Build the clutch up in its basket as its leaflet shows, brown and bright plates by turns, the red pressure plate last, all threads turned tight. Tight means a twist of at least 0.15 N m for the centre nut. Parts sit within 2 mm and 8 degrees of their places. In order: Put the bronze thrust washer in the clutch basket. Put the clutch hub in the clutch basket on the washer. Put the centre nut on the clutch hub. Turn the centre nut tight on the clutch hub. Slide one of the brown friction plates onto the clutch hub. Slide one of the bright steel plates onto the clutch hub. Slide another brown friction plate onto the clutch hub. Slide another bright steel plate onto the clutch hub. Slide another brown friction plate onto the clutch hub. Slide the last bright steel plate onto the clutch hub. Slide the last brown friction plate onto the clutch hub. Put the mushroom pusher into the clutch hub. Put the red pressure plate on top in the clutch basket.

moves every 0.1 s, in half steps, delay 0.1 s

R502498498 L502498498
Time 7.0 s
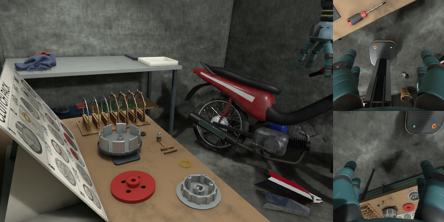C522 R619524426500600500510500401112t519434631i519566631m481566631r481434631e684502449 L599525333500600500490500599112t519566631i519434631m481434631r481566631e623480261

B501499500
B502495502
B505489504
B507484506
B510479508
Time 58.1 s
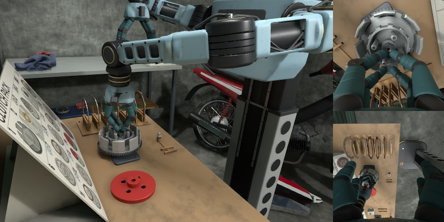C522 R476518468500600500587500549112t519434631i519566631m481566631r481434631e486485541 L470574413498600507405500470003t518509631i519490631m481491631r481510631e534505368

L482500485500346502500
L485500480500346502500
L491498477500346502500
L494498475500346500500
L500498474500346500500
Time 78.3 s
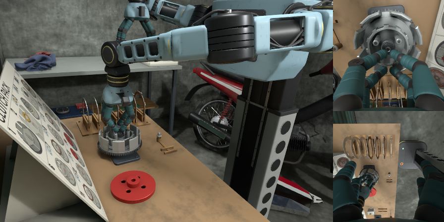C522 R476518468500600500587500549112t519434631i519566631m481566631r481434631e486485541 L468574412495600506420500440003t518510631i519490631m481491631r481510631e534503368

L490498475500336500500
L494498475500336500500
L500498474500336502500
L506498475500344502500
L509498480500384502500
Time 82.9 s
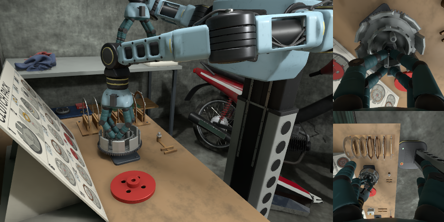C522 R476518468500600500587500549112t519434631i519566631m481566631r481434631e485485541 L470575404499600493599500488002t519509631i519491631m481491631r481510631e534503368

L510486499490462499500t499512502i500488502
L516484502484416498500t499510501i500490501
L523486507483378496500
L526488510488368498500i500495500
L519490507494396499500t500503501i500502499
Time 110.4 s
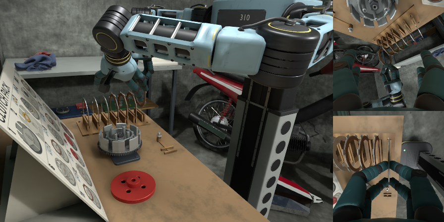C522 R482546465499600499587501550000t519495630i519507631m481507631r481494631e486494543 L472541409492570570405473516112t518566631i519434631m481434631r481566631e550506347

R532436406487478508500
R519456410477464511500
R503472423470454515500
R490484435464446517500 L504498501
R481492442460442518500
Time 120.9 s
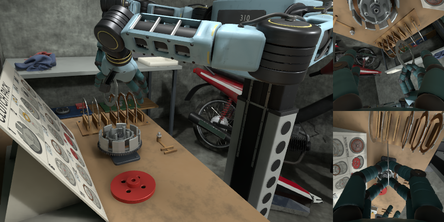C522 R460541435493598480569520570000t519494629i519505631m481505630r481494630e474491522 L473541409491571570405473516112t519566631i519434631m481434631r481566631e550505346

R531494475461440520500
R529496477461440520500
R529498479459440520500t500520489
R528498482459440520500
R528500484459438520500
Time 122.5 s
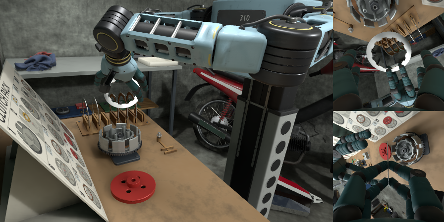C522 R470540426508571430492571570000t519494630i519505630m481505630r481494630e484500540 L473541409492571570405473516112t519566631i519434631m481434631r481566631e550505346

L500526538498498502500
L499538549
L499538547
L501528532
hold
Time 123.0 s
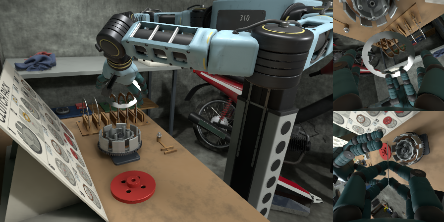C522 R470540426508571430492571570000t519494630i519505630m481505630r481494630e484500540 L472546416491571570405473515112t519566631i519434631m481434631r481566631e548508349

hold
Lt500494500i500506500m500506500r500494500
Lt500488500i500512500m500512500r500488500
Lt500489500i500512500m500511500
Lt500500501i500501501m500501501r500500501
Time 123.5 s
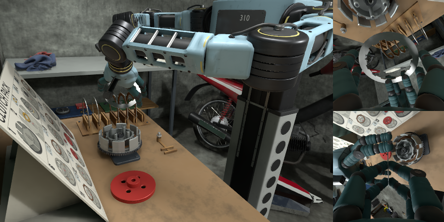C522 R471540426508571430492571570000t519494630i519505630m481505630r481494630e484500540 L472548417490571570405472515102t519559631i519441631m481441631r481559631e548508349

Rt500520488m500467475 Lt500496502i500509503m500508503r500494503
Lt500489503i500518504m500517504r500484504
Lt500486503i500521504m500520504r500480504
hold
Lm500518503
hold
Lt499488502
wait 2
Rt500511495i500482490m500482490r500518490
Rt500499500i500499500m500501500r500501500
Rt500498500i500502500m500502500r500498500
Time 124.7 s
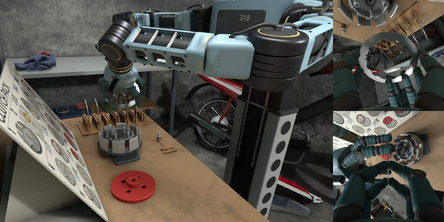C522 R470540426508571430492571570000t519492630i519507631m481507631r481493631e484500540 L472548417490571570405472515100t519558632i519442632m481443633r481558633e548508349

Rt500496500i500504500m500504500r500496500
Rt500496499i500504499m500503499r500496499
Rt500497500
Rt500499500r500498500
Ri500503500m500502500r500498500
Rt500499501m500503501r500498501
Rt500498501r500498501
R502488512r500498501
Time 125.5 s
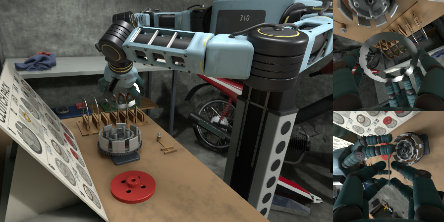C522 R470540426508570430492571570009t519487631i519513631m481513631r481487631e484500540 L472548417490571570405472515100t519558632i519442632m481443633r481558633e548508349

R501466536502502500500i500501500
R500460557510514497500 L501506496492500499500
R502472564521530491500 L501516492475500498500
R503496562530544485500t500499500 L500528488461500496500
R504514556536552481500 L500536484451502495500
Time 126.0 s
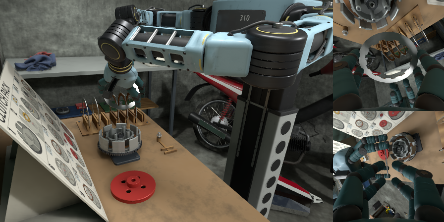C522 R470535435503575434502566575011t519486631i519514631m481513631r481487631e488497545 L472550416491577563405475518100t519558632i519442632m481443633r481558633e547506350

R506524552539556480500 L499542482447500494500
R505528550539560480500 L499542480447500494500
R508530551541560480500e486490488 L501542482447500494500
R506530552541560480500e483492482 L501542482445500494500
R506532552541560480500 L501542482445502494500
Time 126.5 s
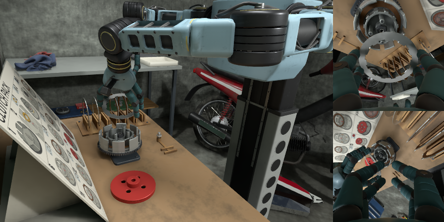C522 R471542447493591459543540581012t519486631i519514631m481513631r481486631e488496545 L471559412496595530404488525100t519558632i519442632m481443633r481558633e541499356

R506534552541560480500 L499544482444502492500i501520503m501518503r501482503
R506540556542560482500 L500546484450500493500i501520503m501518503r501482503
R505546560542560482500 L500550486459500496500i501520503m501518503r501482503
R506554566541560480500 L503546491471500498500i501520503m501519503r501483503
R507560572541560480500 Lt498488502i501520502m501519502r501483502
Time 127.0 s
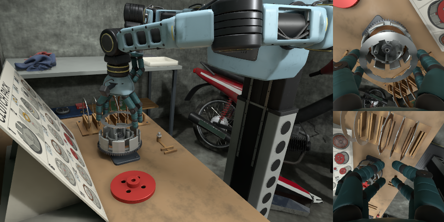C522 R471549457494598483573516567012t519486631i519514631m481513631r481486631e485496542 L471568409500600504404499527100t519558632i519442632m481443633r481558633e535497366

R505554564536552483500 L504516497i501520502m501518502r501482502
R506538544 Li501520503m501518503r501482503
R505520521514518496500 L502500498498500500500i501520503m501518502r501482503
Li501520503m501518502r501483503
Li501520503m501518503r501483503
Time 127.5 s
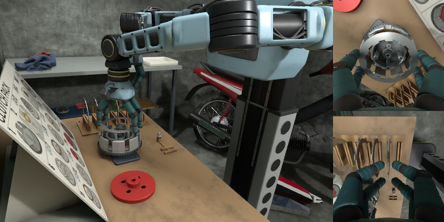C522 R472556466500600499587501549012t519486631i519514631m481513631r481486631e485498541 L471570408500600500404500528100t518558632i519442632m481442633r481558633e534498368

R502500502502500500500 Li501520503m501518503r501483503
Li501520503m501518503r501482503
R502498500 Li501520503m501518503r501483503
Li501520503m501518502r501483502
R504506497 L504502501i501520503m501518502r501483502
R502522498e495500495 L504508501504502499500i501520503m501518503r501483503
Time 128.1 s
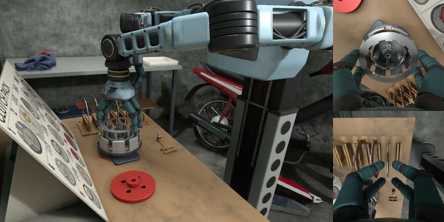C522 R471557466500600500587500549012t519486631i519514631m481513631r481486631e485498541 L471570408500600500404500528100t518558632i519442632m481442633r481558633e534498368

R502538498 L504516501i501520503m501518503r501483503
R500544498 L504520499
R502538500t500504500i500496500m500495500r500505500 L504518499
L504512499
Rt500504500i500496500m500495500r500505500
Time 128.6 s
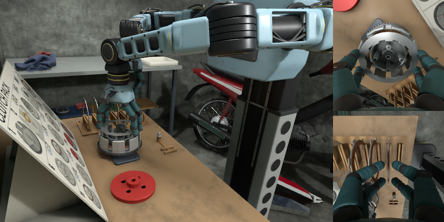C522 R471564466500600500587500549007t519489631i519511631m481510631r481489631e484499540 L471573409500600502404500528100t518558632i519442632m481442633r481558633e534500368

Rt500504500i500496500m500495500r500506500 L504502499
Rt500504500i500496500m500495500r500505500
R502500498t500504501i500496501m500500499r500500499
Rt500503498i500494497m500492496r500508496 Lt500494501i501510502m501509502r501491502
Rt500512493i500481489m500478488r500522487 Lt500499500i500499500m500499500r500499500
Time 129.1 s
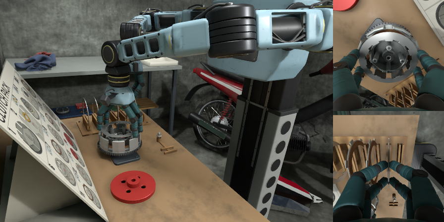C522 R471564466500600500587500549000t519492632i519508632m481509631r481492632e484499540 L471574409500600502404500528100t518558632i519442632m481442633r481558633e534500368

Rt500520487i500469479m500468479r500533478 Lt500502500i500498500m500498500r500502500
Rt500522486i500468476m500466475r500535474 Lt500504500i500496500m500497500r500503500
Rt500521487i500468477
hold
Lt500502500i500499500m500498500r500501500
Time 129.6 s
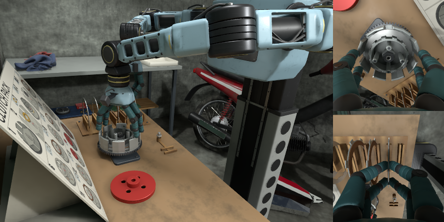C522 R471564466500600500587500549000t519494630i519506630m481506630r481494631e484499540 L471574409500600502404500528111t519564632i519436632m481437632r481562633e534500368

Rr500534475 Lt500502500i500498500m500497500r500503500
Lt500502500m500497499r500503499
Lm500498499r500503499
Lt500501500m500498499r500502499
Li500499499
L504480499506500501500
L504450499514500502500
R504478499 L506424497529500504500
R504440499 L506414497543500506500
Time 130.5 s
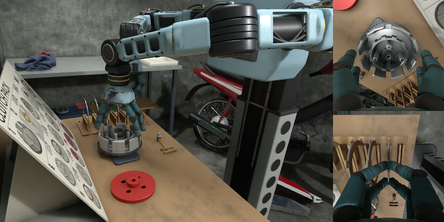C522 R471564466500600500587500549000t519494630i519506630m481506630r481494631e484499540 L471570409500600505404498528112t519566632i519434631m481434631r481565632e536498365

R507406491 L507414495553500506500
R515386476 L507416495562498507500
R527390451500498500500 L507418495564498507500
R539404425496494501500e460466437 L507420495566498506500
R540426413491484505500 L507420495566498508500
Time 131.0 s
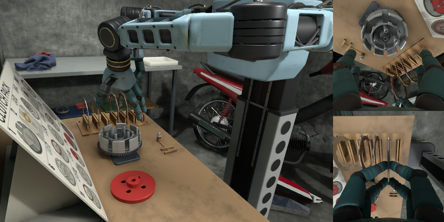C522 R473547462500600500587501549000t519494630i519506630m481506630r481494631e481495536 L472554409496592539404485525112t519566632i519434631m481434631r481566631e544500352

R532448416481472509500 L507420495568498508500
R519466426474460514500 L508432497558500508500
R509480436466450515500 L506454497539500504500
R500488445462444518500 L504476499
R493494453461442520500
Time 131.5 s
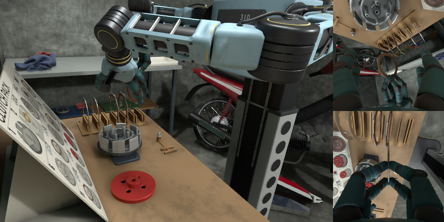C522 R477539445494598483571516568000t519494630i519506630m481506630r481494631e478492531 L473541409491572569405473516112t519566632i519434631m481434631r481566631e550505346

R488498457459440520500
R486502458459440520500
R484502458459440520500
R484502460459440522500
R482502460459440522500
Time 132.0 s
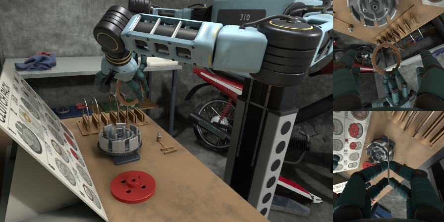C522 R475539436495589456537543582000t519494629i519506630m481506630r481494631e482496537 L473541409492571570405473516112t519566632i519434631m481434631r481566631e550505346

R482502460457440523500
R482504460457442521500
R482504460457442521500t500520488i500468476
R483502468464452517500
R487500480476468514500
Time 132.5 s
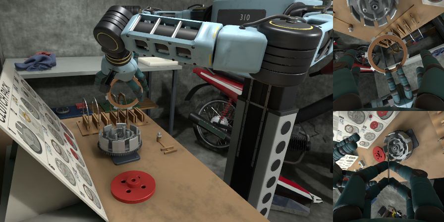C522 R472539428506574433499567575000t519494630i519506630m481506630r481494631e484499540 L473541409492571570405473516112t519566632i519434631m481434631r481566631e550505346

hold
R499500496
hold
hold
hold
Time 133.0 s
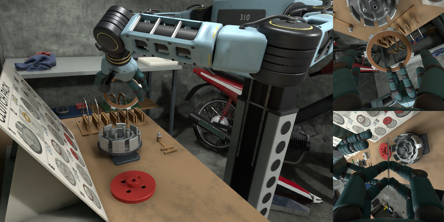C522 R470539427508571430492571570000t519494630i519506630m481506630r481494631e484500540 L473541409492571570405473516112t519566632i519434631m481434631r481566631e550505346

L501516518500502502500
L497530537500504502500
L497540547
L497540545
L499530533
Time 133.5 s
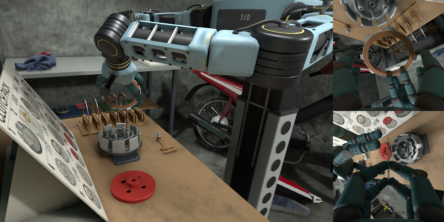C522 R470539427508571430492571570000t519494630i519506630m481506630r481494631e484500540 L472546415493570571405472518112t519566632i519434631m481434631r481566631e548508349

L500516516500500502500
hold
Lt500494500i500507501m500506500r500495500
Lt500488500i500513501m500512500r500489500
Lt500490499i500511500r500489499
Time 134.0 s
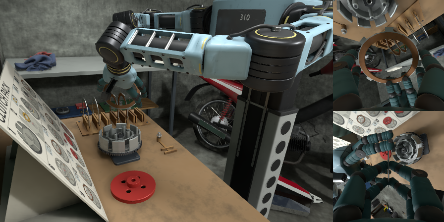C522 R470539427508571430492571570000t519494630i519506630m481506630r481494631e484500540 L472548417492570571406472518101t519559632i519441632m481441632r481559632e548509350

Lt500501500i500501500m500501500r500499500
Lt500497502i500508503m500507503r500494503
Lt500490503i500517504m500516504r500485504
Lt500487503i500521504m500519504r500480504
hold
Li500519503
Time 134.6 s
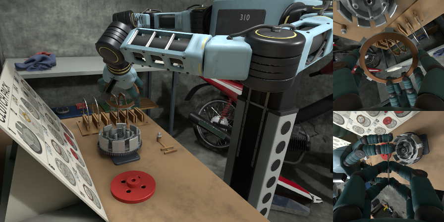C522 R470539427508571430492571570000t519493630i519507630m481507631r481493631e484500540 L472548417492570571406472518099t519558632i519442632m481443633r481557633e548509350

hold
hold
Rt500510495i500482490m500481490r500519490
Rt500499500i500499500m500501500r500501500
Rt500498500i500502500m500502500r500498500
Rt500496500i500504500m500504500r500496500
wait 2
Ri500502500m500502500r500497500
Rt500498501i500502500m500503500r500497500
Ri500502500
Rt500498501r500498500
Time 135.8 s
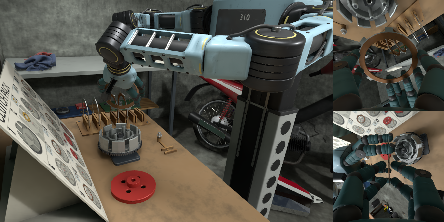C522 R470539427508571430492571570009t519487631i519513630m481513631r481487631e484500540 L472548417492570571406472518099t519558632i519442633m481443633r481557633e548509350

R502486512i500501500
R497466535502502500500t500499500
R487460548509512495500i500501501 L504504497492500499500
R477474550519528489500 L503516493475500498500
R468496541530542485500 L502528488461500496500
R462516532536552483500 L500536484450498493500
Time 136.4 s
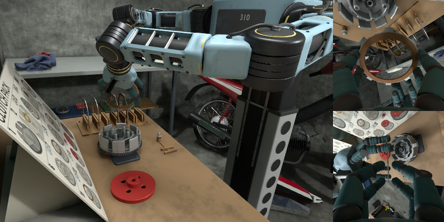C522 R468535433505574433499567574011t519486631i519514631m481514631r481486631e487498544 L472549417493574566406473519099t519558632i519442633m481443633r481557633e546507351

R457524525540558482500e473490470 L499540482447498494500
R457528521539560480500e468490460 L501540482445498494500
R457530521540560482500e467490454 L501540482445498494500
R459532520542560482500e464492449 L501540482445498494500
R457534523542560482500e463494445 L501540482445498494500
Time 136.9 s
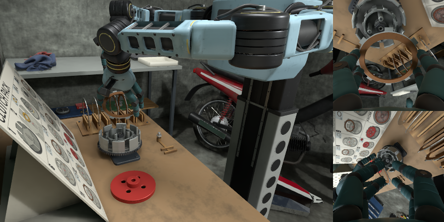C522 R459541439494590456540542581011t519486631i519514631m481514631r481486631e482496537 L471559412496594534404487526099t519558632i519442633m481443633r481557633e541500357

R455534523542560482500e463496441 L501542482445500494500
R451540524542560482500e465498439 L502546484449500496500
R447546524542560482500e468502436 L502552488457500496500
R441554527540560482500e470504432 L503546491469500498500
R436562530540560482500 L503532495
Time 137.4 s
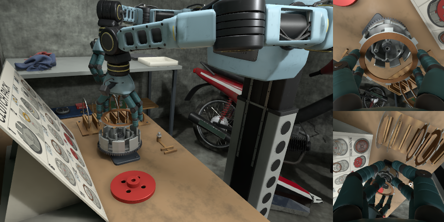C522 R448549445495599484573514566011t519486631i519514631m481514631r481486631e476496526 L471568409500600504404499528099t519558632i519442633m481443633r481557633e535497366

R443556527534550485500 L504516497492500499500
R463538520 Lt498489503i501520503m501517503r501482503
R483520511514516496500 Li501520503m501517503r501482503
Lt499488502i501520503m501517502r501482503
Li501519503m501517503r501482503
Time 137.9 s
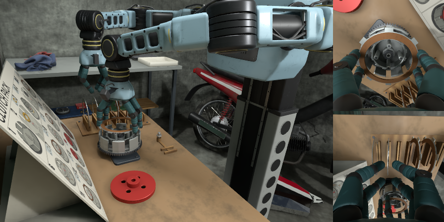C522 R441556449501600499587500550011t519486631i519514631m481514631r481486631e473497519 L471570408500600500404500528099t518558633i519443633m481443633r481557633e534498368

Li501520503m501517503r501482503
L502498498i501520503m501517503r501482503
R502510500 L502502498t499489502i501520502m501518502r501483502
R502530500500502502500 L500508498i501521502m501518502r501483502
R502548500 L502514500502498500500i501521502m501518502r501483502
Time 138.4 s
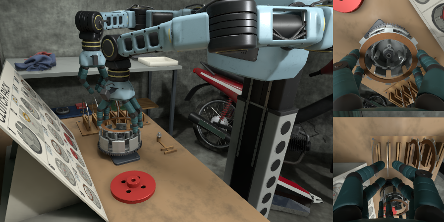C522 R441557449500600500587500550011t519486631i519514631m481514631r481486631e473498518 L471570408500600500404500528099t519557633i519442633m481443633r481557633e534498368

R502556500 L502520500i501520503m501517503r501482503
R502546500t500504500i500494500m500495500r500505500 L502518500i501520503m501517502r501482503
R502530500 Li501520503m501517503r501482503
Rt500504500i500494500m500495500r500505500 L504506499i501520503m501517503r501482503
Rt500504500i500494500m500495500r500505500 L504502499i501520503m501517503r501482503
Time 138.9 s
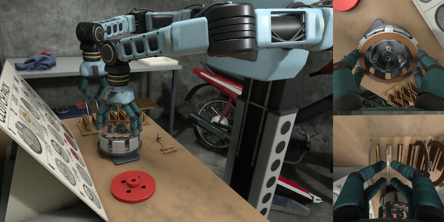C522 R441566449500600500587500549002t519490631i519509632m481509631r481490631e473501518 L471574408501600501404500527099t519558633i519442632m481443633r481557633e534500368

Rt500504500m500495500r500505500 Li501520502m501517502r501483502
Rt500504500i500499499m500496500r500502500 Li501520502m501517502r501483502
Rt500504498i500490495m500493496r500508496 Li501520502m501517502r501483502
Rt500513492i500477486m500479487r500522487 Li501520503m501517502r501482503
Rt500521487i500466476m500469477r500532477 Li501520503m501517503r501482503
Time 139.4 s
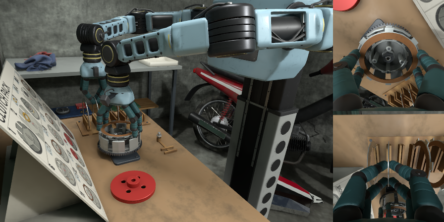C522 R441566449500600500587500549000t519493630i519506631m481506631r481493631e473501518 L471574408501600501404500527099t519558633i519443632m481443633r481557633e534500368

Rt500522486i500465474m500467476r500534475 Li501520503m501517503r501482503
Rt500521487 Lt499494501i501510502m501508502r501491502
Ri500466475 Lt500501500i500501500m500501500r500500499
Lt500502500i500498500m500498500r500502500
Lt500503500i500496500m500496500r500503500
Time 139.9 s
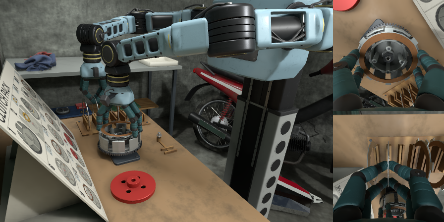C522 R441566449500600500587500549000t519494630i519505631m481505630r481494631e473501518 L471574408501600501404500527102t519559632i519441632m481442633r481559632e534500368

Lr500502501
hold
Lt500502500i500498500m500499500r500502500
Lm500499500
Lt500502500i500498500m500498500r500502500
Lt500502499m500498499r500502499
Lt500502499i500498499m500498499r500502499
Lm500498499r500502499
L504480499504500501500
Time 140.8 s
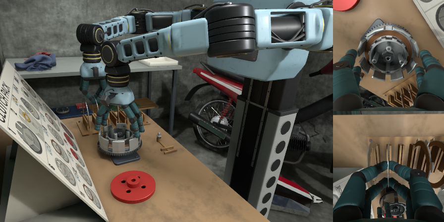C522 R441566449500600500587500549000t519494630i519505631m481505630r481494631e473501518 L471574408501600501404500527112t519565631i519435632m481435632r481564632e534500368

L504448497514500502500
R502478500 L506424497529500504500
R502440500 L508414497543500506500t500501500
R509406491 L509414495556500508500
R517386475 L509416495562500509500
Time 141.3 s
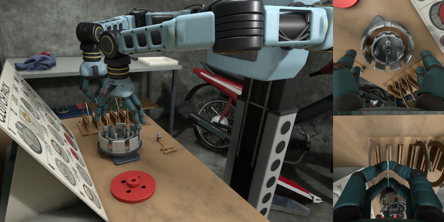C522 R441562449500600500587500549000t519494630i519505631m481505630r481494631e473499518 L471564409499599515404495526112t519566631i519434631m481435631r481565632e538497360

R531388453498498500500 L507418495566500508500
R546402430494492503500 L507420495566500508500
R555426423489482506500e493472467 L507420495566500508500
R559448433481472509500 L507420495566500508500
R557466447473460512500 L508432497558500508500
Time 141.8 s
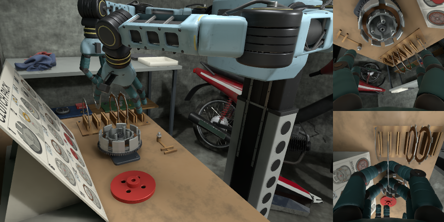C522 R448543437497600495584505555000t519494630i519505631m481505630r481494630e472493513 L472546409493582557405478520112t519566631i519434631m481435631r481565632e548502348

R553478464468452515500
R551486474464444517500 L504478499
R548492481461442520500
R546494485461440520500
R545498487459440520500
